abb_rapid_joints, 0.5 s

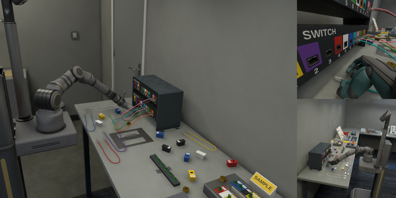R joints 127 -70 147 72 142 -37 -13, 632 180 12, 67 13 -73, 19 -98 0, 12, tips 14 22 91, 14 57 92, 5 37 62. Torso joints 585. Base. Camera -6 -1192 706, 44 82 -36, 89 -45 5
MoveAbsJ [127.5,-69.8,146.6,71.7,141.6,-36.8,-12.8], vmax, fine, tool0;
g_MoveTo 12.0;
Set_thumb [14.2,22.2,90.7];
Set_index [14.2,57.0,92.0];
Set_middle [5.1,36.6,62.0];
Set_torso [584.9];
Set_base [0.0,0.0,0.0];

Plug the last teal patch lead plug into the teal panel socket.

MoveAbsJ [129.0,-73.2,147.3,67.7,141.9,-37.2,-12.6], vmax, fine, tool0;
g_MoveTo 12.2;
Set_thumb [14.4,22.4,90.7];
Set_index [13.8,56.6,91.9];
Set_middle [5.1,36.8,61.4];
